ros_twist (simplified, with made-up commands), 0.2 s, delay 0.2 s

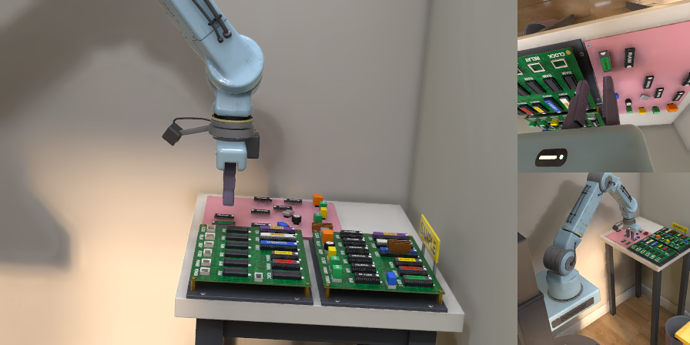R 607 139 57, 0 0 -100, -5 100 0, 21. Camera 630 -1143 416, 2 97 -24, 100 0 6

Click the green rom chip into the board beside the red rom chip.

twist: {linear: {x: -0.004, y: 0.001, z: -0.022}, angular: {x: 0.00, y: 0.00, z: 0.00}}
gripper: {position: 0.021}
